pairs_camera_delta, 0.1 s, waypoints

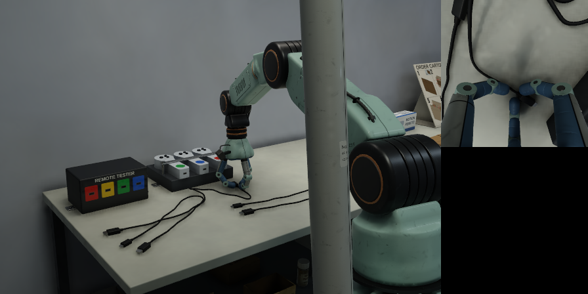R 54 120 1424, 4 99 17, -44 -13 89, 19, tips 0 -18 133, 15 9 133, -15 9 132. Base. Camera 525, 1 -96 -29

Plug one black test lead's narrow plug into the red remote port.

position x=+0 y=+2 z=+1 rotation rx=-0.4 ry=+0.5 rz=-0.1 grip=-1 thumb thumb_x=+0 thumb_y=+0 thumb_z=+0 index index_x=+0 index_y=+0 index_z=+0 middle middle_x=+0 middle_y=+0 middle_z=+0 | base forward=+0 left=+0 turn_left=+0.0
